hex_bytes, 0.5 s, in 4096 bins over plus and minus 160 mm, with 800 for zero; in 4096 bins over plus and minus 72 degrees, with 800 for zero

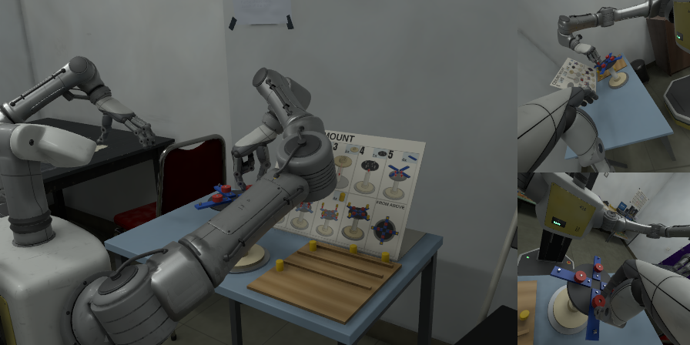R -38 424 1198, -1 100 0, -99 -1 -15, 7, tips 16 35 134, 16 69 136, 7 48 68, -11 46 61. L -411 377 1430, 0 100 0, -93 0 38, 104, tips 6 35 118, 25 -136 118, 7 -137 118, -12 -138 114. Base. Camera 611, -1 31 95, 100 5 0

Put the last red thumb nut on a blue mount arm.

8187E3806807804BA6FFF8018377E77FE7D67E7800800800800800800800800800800800800000800800800800800800800800800800800800800800800
